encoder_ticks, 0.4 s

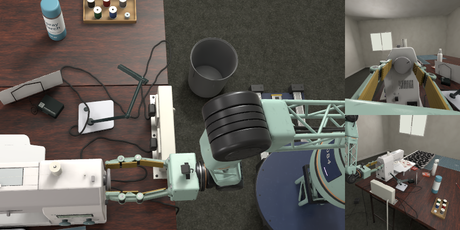R joints -8 61 135 8 -105 -166, 870 69 225, 100 0 0, 0 -98 -20, 82. Torso joints 144. Camera 843 384 1566, -11 -35 -93, -99 7 9
1958,2740,3581,2142,848,154,82,144

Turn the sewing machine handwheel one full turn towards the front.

1958,2739,3581,2143,849,332,82,144
